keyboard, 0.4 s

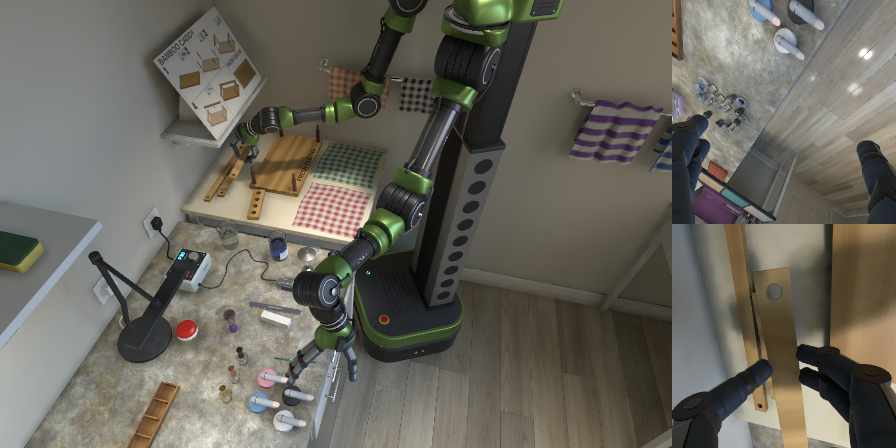R -363 1106 1402, -30 95 8, 92 31 -22, 20, tips 0 -19 145, 12 19 147, -12 19 147. L -27 969 441, -25 88 -41, 93 33 15, 126, tips 0 75 145, 12 -74 147, -12 -74 147. Base. Camera 1219, 0 73 68, 100 0 0

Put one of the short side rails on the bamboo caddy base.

R> r22 x14 L> r22
